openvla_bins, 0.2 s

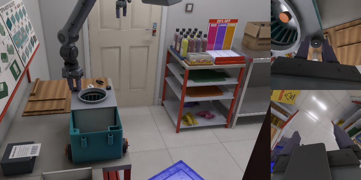R -120 -635 2006, -4 88 48, 48 -40 78, 94. L -318 -11 1248, 0 82 57, -95 -18 25, 35. Base. Camera 795, 4 -88 -48

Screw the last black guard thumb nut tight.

128 128 128 128 128 128 255 127 129 128 118 126 130 95 128 128 128
